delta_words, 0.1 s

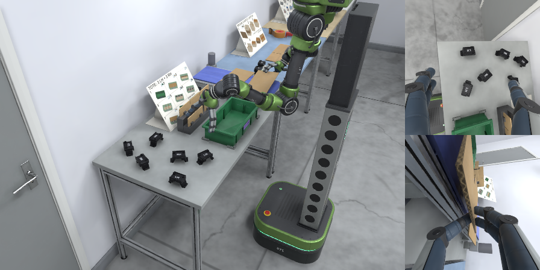R 440 1046 2228, -87 15 -47, -13 -99 -7, 0, tips 0 -6 144, 12 9 146, -12 9 146. L -23 863 1318, -38 91 -17, -75 -19 63, 126, tips 0 75 145, 12 -74 147, -12 -74 147. Base. Camera 2032, -1 58 81, 100 1 0

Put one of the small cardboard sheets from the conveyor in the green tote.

R left 1 up 45 near 3 tipnear 6 tipleft 10t500525485i500479490m500479490 B500500500
